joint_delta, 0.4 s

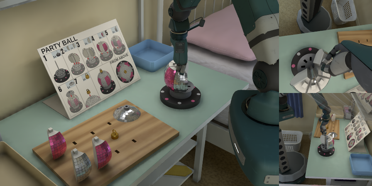R joints 64 37 103 42 -151, 257 -469 180, -4 -58 -81, 3 81 -58, 0, tips 18 49 120, 17 71 108, 6 44 75. Torso joints 691. Base. Camera 351 734 833, 5 -84 -55, -100 -5 -1

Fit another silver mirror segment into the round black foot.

R509514485488491500t501506497i500497500m500500500 B500500500
